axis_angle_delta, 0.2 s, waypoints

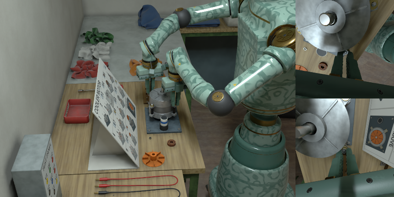R 536 -33 114, 0 1 -100, 97 25 0, 9. L 437 79 114, 0 -1 -100, -97 -25 0, 9. Base. Camera 634 1358 946, -5 -84 -53, -100 7 -1

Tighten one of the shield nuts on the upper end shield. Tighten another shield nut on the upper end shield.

right position: 0.0 0.1 -0.1; rotation: 0.43 0.87 -0.24 0.1; gripper: 0.6
left position: -0.1 -0.1 0.0; gripper: 0.6
base: 0.0 0.0 0.0
